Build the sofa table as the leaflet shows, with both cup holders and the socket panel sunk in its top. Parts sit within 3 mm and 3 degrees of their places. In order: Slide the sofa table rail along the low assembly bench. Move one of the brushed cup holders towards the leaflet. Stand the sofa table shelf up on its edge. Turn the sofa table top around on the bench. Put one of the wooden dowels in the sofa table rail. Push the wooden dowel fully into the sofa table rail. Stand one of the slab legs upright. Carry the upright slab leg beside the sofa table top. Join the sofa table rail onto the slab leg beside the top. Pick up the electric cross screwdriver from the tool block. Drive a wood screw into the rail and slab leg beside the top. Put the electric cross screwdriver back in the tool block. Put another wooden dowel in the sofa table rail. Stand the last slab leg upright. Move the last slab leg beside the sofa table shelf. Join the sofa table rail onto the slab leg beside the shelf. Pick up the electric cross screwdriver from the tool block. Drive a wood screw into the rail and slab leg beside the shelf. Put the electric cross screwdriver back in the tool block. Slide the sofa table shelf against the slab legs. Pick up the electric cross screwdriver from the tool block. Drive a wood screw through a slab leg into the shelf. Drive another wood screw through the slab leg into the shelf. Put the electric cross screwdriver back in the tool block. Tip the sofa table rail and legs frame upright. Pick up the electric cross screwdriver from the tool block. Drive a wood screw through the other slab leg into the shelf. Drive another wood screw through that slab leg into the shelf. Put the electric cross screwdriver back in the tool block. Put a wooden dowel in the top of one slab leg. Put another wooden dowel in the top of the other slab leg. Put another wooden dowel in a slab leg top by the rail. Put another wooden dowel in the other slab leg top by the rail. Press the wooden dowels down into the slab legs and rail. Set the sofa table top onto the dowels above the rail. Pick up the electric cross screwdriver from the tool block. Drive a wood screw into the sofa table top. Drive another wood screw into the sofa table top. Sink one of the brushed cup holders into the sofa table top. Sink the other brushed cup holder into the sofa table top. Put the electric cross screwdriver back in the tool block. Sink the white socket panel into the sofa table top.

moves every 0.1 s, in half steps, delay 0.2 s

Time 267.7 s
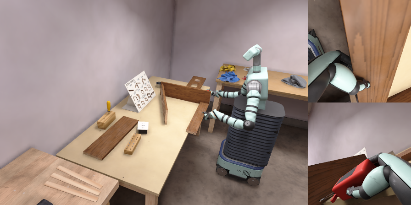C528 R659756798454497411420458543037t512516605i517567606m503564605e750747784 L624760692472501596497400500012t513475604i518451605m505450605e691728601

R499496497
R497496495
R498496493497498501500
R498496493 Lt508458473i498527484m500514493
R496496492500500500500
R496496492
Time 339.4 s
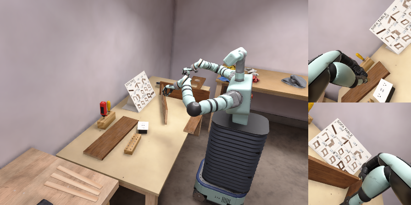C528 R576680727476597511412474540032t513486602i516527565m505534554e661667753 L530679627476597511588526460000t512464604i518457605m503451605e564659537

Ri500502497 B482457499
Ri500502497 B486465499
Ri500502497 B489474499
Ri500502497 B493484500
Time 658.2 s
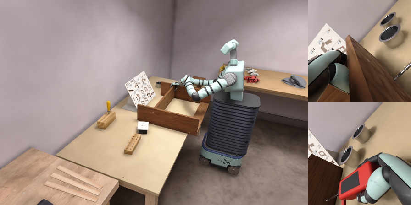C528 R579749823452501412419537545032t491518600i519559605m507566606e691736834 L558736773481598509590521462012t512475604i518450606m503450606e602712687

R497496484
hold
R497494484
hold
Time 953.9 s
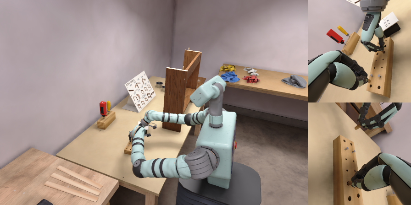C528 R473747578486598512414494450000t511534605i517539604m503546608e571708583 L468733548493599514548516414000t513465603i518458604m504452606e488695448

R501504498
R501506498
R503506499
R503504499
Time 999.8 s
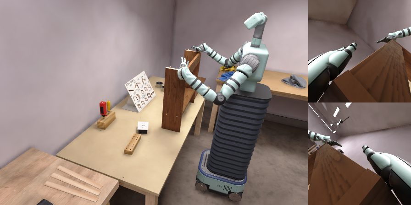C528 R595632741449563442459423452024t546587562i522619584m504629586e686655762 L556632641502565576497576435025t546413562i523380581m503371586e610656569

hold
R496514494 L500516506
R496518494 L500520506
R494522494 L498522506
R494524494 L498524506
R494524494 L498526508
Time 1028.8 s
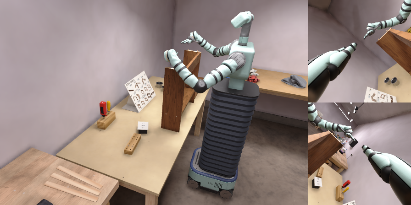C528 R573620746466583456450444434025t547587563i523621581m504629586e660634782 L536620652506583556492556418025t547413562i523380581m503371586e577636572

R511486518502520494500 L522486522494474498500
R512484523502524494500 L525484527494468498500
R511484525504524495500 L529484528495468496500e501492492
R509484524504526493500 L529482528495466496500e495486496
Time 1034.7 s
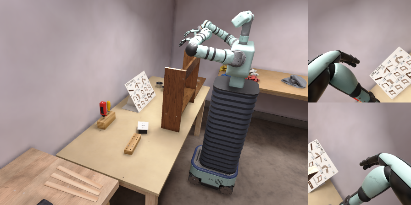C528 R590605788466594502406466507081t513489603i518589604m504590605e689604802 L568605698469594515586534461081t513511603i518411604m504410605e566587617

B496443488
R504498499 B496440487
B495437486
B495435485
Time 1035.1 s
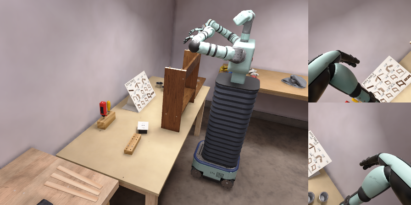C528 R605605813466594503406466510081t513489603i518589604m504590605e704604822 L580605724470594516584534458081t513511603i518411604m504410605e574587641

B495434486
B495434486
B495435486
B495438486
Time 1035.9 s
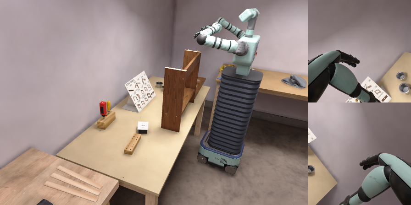C528 R645605869466594506408466518081t513489603i518589604m504590605e744604869 L612605783471594518580534451081t513511603i518411604m504410605e599587700

B497463492
B498470494
B499478495
B499486497
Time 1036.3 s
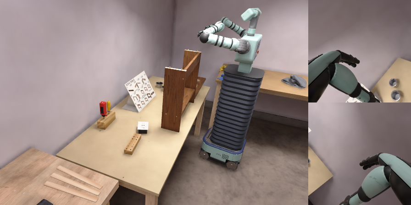C528 R659605886467594507408466521081t513489603i518589604m504590605e758604885 L624605801471594519579534449081t513511603i518411604m504410605e609588719

B499494499
hold
hold
hold
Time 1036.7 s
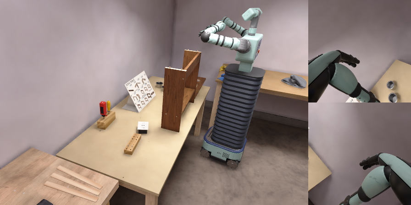C528 R663605891467594507408466522081t513489603i518589604m504590605e763604890 L627605806472594519578534448081t513511603i518411604m504410605e612588726

hold
hold
hold
B497500500
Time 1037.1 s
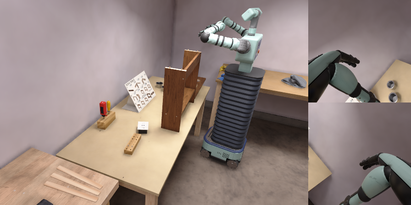C528 R662605890467594507408466522081t513489603i518589604m504590605e764604890 L626605805472594519578534448081t513511603i518411604m504410605e612587726

B486500500
B472500500
B463500500
B464500500
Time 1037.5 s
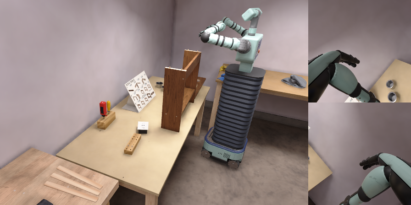C528 R664606890467594507408467522081t513489603i518589604m504590605e766604888 L628606804472594519579533448081t513511603i518411604m504410605e615587725

B474500499
hold
hold
hold
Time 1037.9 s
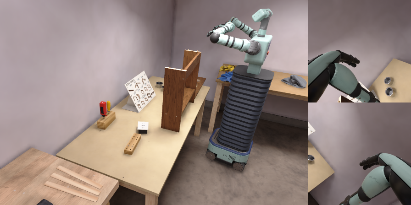C528 R682603879466594508409465521081t513489603i518589604m504590605e779603881 L646603794470593520578536448081t513511603i518411604m504410605e627587718

hold
hold
hold
R525486483
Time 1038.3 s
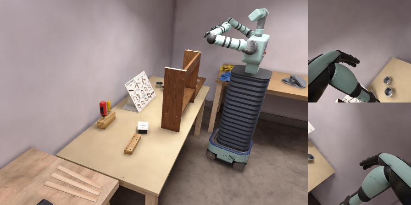C528 R674606883468594507408467522081t513489603i518589604m504590605e778604881 L639606798473594518579533448081t513511603i518411604m504410605e627588718

hold
hold
hold
hold
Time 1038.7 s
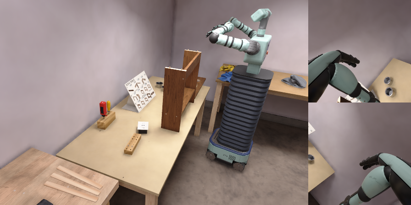C528 R679604880466594508409465522081t513489603i518589604m504590605e779603881 L643604795471594519578535448081t513511603i518411604m504410605e627587718

R499496497 L499498497
L507494492
hold
hold
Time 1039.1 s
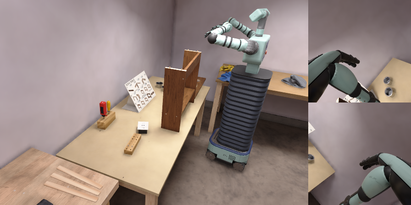C528 R676605882467594507408466522081t513489603i518589604m504590605e779604881 L641606797472594519578534448081t513511603i518411604m504410605e627588718

hold
hold
hold
hold
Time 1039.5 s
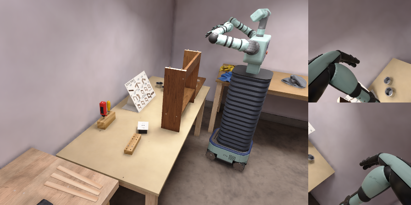C528 R678605881467594507409466522081t513489603i518589604m504590605e779604881 L642605796472594519578534448081t513511603i518411604m504410605e627587718

hold
L504496495
hold
hold
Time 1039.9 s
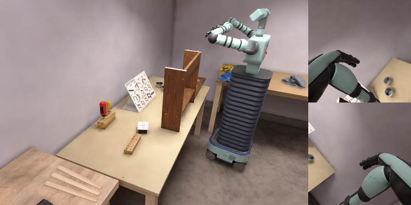C528 R677605882467594507408466522081t513489603i518589604m504590605e779604881 L641605796472594519578534448081t513511603i518411604m504410605e627587718

hold
hold
hold
hold
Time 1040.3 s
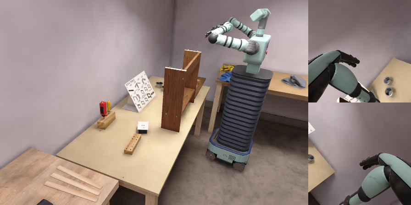C528 R677605882467594507408466522081t513489603i518589604m504590605e779604881 L642605796472594519578534448081t513511603i518411604m504410605e627587718

hold
hold
hold
R501500496t500502501i500498501m500499500 L501500496t500499500i500502501m500501500
R499508497t500510501i500492501m500493500 L499508497t500494501i500508501m500506500
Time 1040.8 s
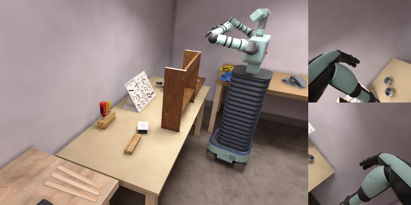C528 R677605881467594507408466522081t513489603i518589604m504590605e779604881 L642605796472594519578534448081t513511603i518411604m504410605e627587718

R496520499499502497500m500488500 L496522499499498497500t500489501i500511501m500512500
R493538502499502496500i500494500m500489500 L493540502497498495500t500492501i500509500m500511500
R491556503500502494500t500505500i500495500m500495500 L490556505497498495500t500494500m500505500
R488576505498504493500t500506500e496516499 L487576506497496495500t500497500m500503500e498564508
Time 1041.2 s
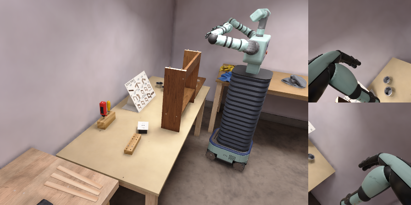C528 R677608882468594507408467522073t513497604i518582605m504583605e779605881 L641608797472594518579533448075t513505604i518419607m504416605e627589718

R485590508497506491500t501516500i500490501m500496500e486550498 L487590508496494492500t500495500m500502500e498576506
R484596510497506491500t500501500i500499500m500499500 L485598508495494490500t500499500e503578503
R485600508497504491500t500496500i500501500 L485600508495494490500
R485600508499504491500 L485600508496496492500
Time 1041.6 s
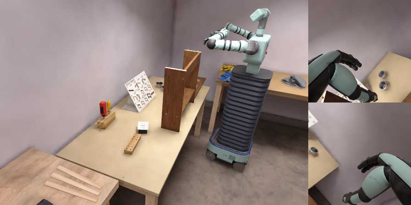C528 R674625884473596506407473526058t513506604i518576606m504577605e777612881 L638625799477596515582528450063t513498604i518423605m504423605e626602719

R485600508499506491500 L485600508496496492500
R485598508497506491500 L485600508497494491500
R485600508497504489500 L484600510497494491500
R485600508499504489500 L484600510496496492500
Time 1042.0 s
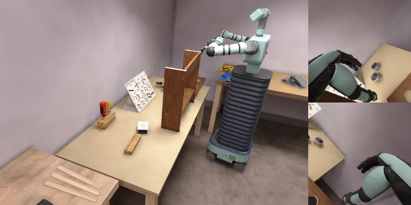C528 R671648886481598505407480530061t513503604i518577606m504577605e773625879 L635648801483598510586519452062t513498604i518423605m504424605e628618719

R484598510499506491500 L484600510497496491500
R484598510497506491500 L484600510497494491500
R482598509497506491500 L484600510496494492500e517534512
R482596509499506491500 L484598510496496492500
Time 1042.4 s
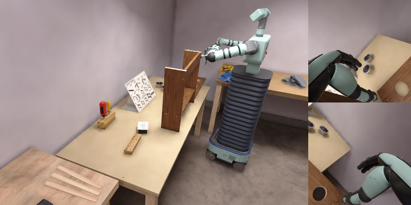C528 R667672889489599503406489533062t513502604i518577606m504577605e767636875 L631672804490599505589511455062t513498604i518423605m504424605e632630720

R485592508499504491500 L484592510497496491500
R487580506498504493500 L486578506498496493500
R490562505500504494500 L488562505499496496500
R492542504 L493544502499496496500
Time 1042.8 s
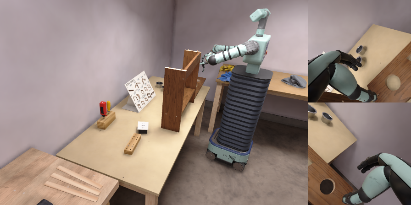C528 R664694891497600500407497537062t513502604i518577606m504577605e759644870 L628694807497600501591503459062t513498604i518423605m504424605e637638723

R496526501501502498500 L496526501
R499510497 L498510499
hold
hold
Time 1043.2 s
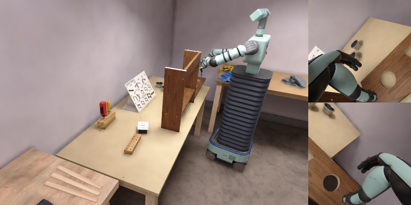C528 R662706893500600499408501539062t513502604i518577606m504577605e754648867 L626706808500600499592500461062t513498604i518423605m504424605e640642726

hold
hold
R500496500
hold
hold
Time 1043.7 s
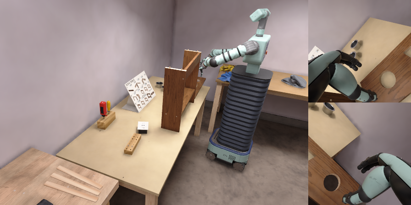C528 R662706893500600499408501539062t513502604i518577606m504577605e753648867 L626706808500600500592500461062t513498604i518423605m504424605e641642726

hold
R503498499 L501500498
R503506499e497516495 L501510498e509526497
R501520496e497532495 L501522496e518556491
R501534496e498542499 L501534496500500500500e520574492
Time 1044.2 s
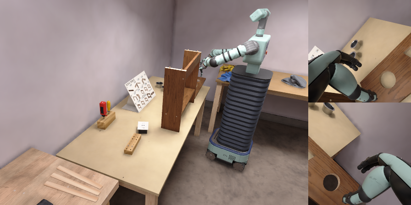C528 R662706893500600500408500539062t513502604i518577606m504577605e753648867 L626707808500600500592500461062t513498604i518423605m504424605e641642726

R501542498e496548499 L501542498e523580495
R501548498e496550499 L501548498500500500500e525578495
R501544498e496546499 L499546497e520572496
R501538498e497544501 L501538498e516564497
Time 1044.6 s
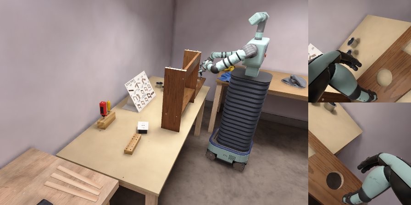C528 R662716893500600499408501539062t513502604i518577606m504577605e753657866 L626716808501600499592499461062t513498604i518423605m504424605e645657725

R501534496e497542503 L501536496e513562498
R501530496e499542504 L501534496e511558499
R501532496e497542503 L503534499e513558500
R501536498e497542503 L503536499e515560501
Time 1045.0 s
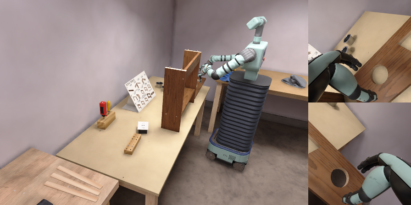C528 R662726893500600499408501539062t513502604i518577606m504577605e753667866 L626726808501600499592499461062t513498604i518423605m504424605e649673724

R501536498e497542503 L501536496500500500500e515560501
R501534498e498540506 L501534498e514560502
R501534498e498542506 L501536498e518562504
R501534498e499544504 L501536498e520562504
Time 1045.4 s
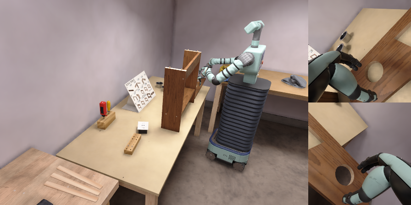C528 R662735893500600499408501539062t513502604i518577606m504577605e754677867 L626735808501600499592499461062t513498604i518423605m504424605e652686723

R501534496e498542506 L501534498e522562505
R501532496e498542506 L501532498e527564507
R501526498e499540508 L501528498e531566508
R501516498e501532509 L501516498e532558510
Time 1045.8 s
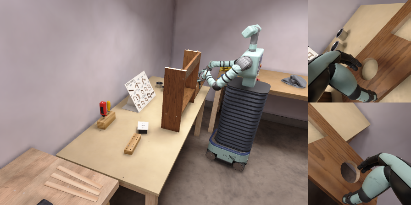C528 R662743893500600499408501539062t513502604i518577606m504577605e754686868 L626743808501600499592499461062t513498604i518423605m504424605e657700724

R501502498 L501504498e532536510
Le521510507
hold
hold
